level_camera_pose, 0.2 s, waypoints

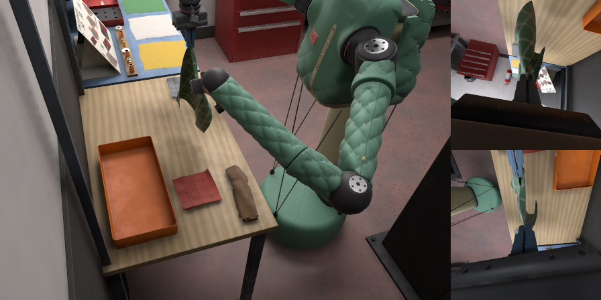R -85 741 1232, 0 100 0, -90 0 -44, 2. L -40 847 1125, -24 65 72, -95 -1 -30, 3. Base. Camera 2011, 4 72 70, 100 -5 0
R479685558500600500410500456002 L490712531476565572405499470003 B500500500

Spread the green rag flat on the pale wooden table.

R478684559500600500410500456000 L490713530477567571405500469000
